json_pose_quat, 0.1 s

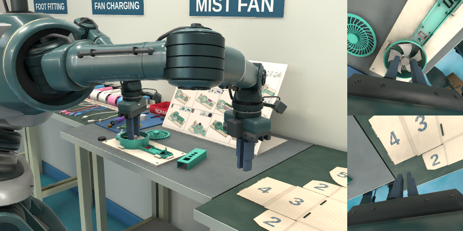R 439 -339 99, 0 0 -100, 3 -100 0, 10. L 366 143 43, 0 0 -100, -80 -60 0, 28. Base. Camera -109 -980 452, 47 84 -27, 87 -49 0
{"right": {"position": [0.439, -0.339, 0.099], "rotation": [0.000, -1.000, -0.015, 0.000], "gripper": 0.010}, "left": {"position": [0.366, 0.143, 0.043], "rotation": [0.001, 0.895, -0.445, 0.003], "gripper": 0.028}, "base": [0.000, 0.000, 0.000]}

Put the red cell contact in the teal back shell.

{"right": {"position": [0.439, -0.339, 0.098]}, "left": {"position": [0.366, 0.144, 0.050], "rotation": [0.001, 0.898, -0.440, 0.003]}}
